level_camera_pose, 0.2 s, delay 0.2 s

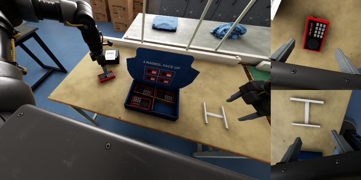R 414 376 160, -1 100 1, 6 1 -100, 72. L -207 445 475, 0 100 0, 47 0 -88, 96. Base. Head 17 56. Camera 547, 0 83 56, 100 0 0
R604594290499600501506501400072 L448611369500600500547500412096 B500500500 E500500

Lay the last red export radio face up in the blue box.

L448624370500600500547500412096
